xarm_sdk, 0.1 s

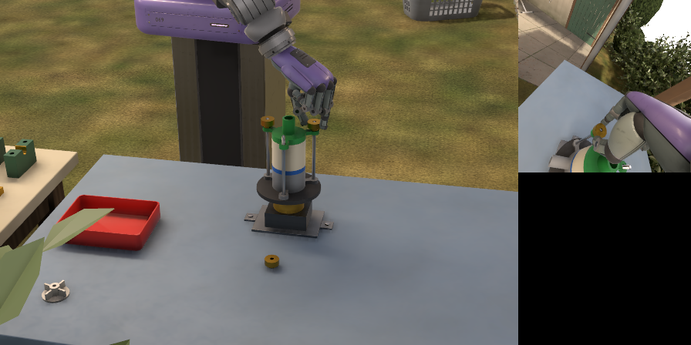R 537 442 1001, 0 0 -100, 18 98 0, 4, tips 16 30 122, 16 66 123, 7 32 72, -8 28 67, -17 30 58. Base. Camera 1735 777 1561, -83 -30 -47, -33 94 -2
arm.set_servo_cartesian([537.4, 442.2, 1001.5, 180.0, -0.1, 169.7])
arm.set_gripper_position(38)
arm.move_thumb(16.0, 30.0, 121.9)
arm.move_index(15.8, 66.2, 122.8)
arm.move_middle(6.7, 32.2, 72.4)
arm.move_ring(-8.3, 27.8, 66.8)
arm.move_little(-17.2, 30.3, 57.5)
base.move(0.0, 0.0, 0.0)

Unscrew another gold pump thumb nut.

arm.set_servo_cartesian([536.0, 442.2, 1001.7, 180.0, -0.1, 141.2])
arm.set_gripper_position(43)
arm.move_thumb(16.0, 29.1, 121.9)
arm.move_index(14.8, 67.2, 122.8)
arm.move_middle(6.7, 32.2, 72.6)
arm.move_ring(-8.3, 27.1, 66.1)
arm.move_little(-17.0, 30.0, 57.9)
base.move(0.1, -0.2, 0.0)
